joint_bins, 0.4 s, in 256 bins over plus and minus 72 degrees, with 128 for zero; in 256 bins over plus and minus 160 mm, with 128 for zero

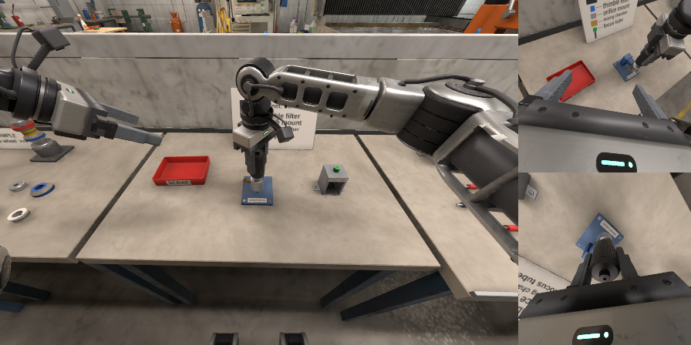R joints 90 11 -87 80 -90 93 -164, 466 5 143, 0 0 -100, -80 60 0, 41. L joints 35 45 5 123 -101 99 -3, 439 241 268, 53 -52 -67, -69 -72 0, 110. Torso joints 439. Base. Head 0 45. Camera 122 0 454, 71 0 -71, 0 -100 0

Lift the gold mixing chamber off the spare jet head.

138 128 135 125 136 138 127 72 128 128 128 128 128 128 128 255 128 128 128 128 128 128
